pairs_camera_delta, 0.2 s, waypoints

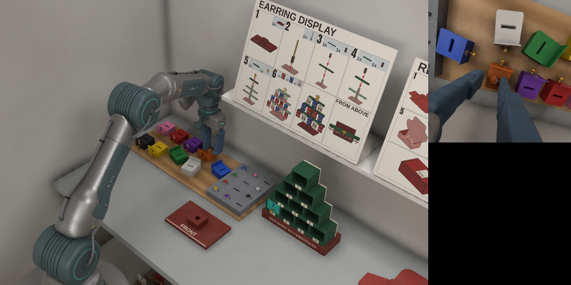R -20 12 1969, -1 79 61, -73 -43 54, 32. Base. Camera 1277, 0 -78 -62

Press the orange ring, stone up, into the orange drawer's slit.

position x=+3 y=-7 z=-9 rotation rx=+0.1 ry=+0.0 rz=+0.0 | base forward=+0 left=+0 turn_left=+0.0
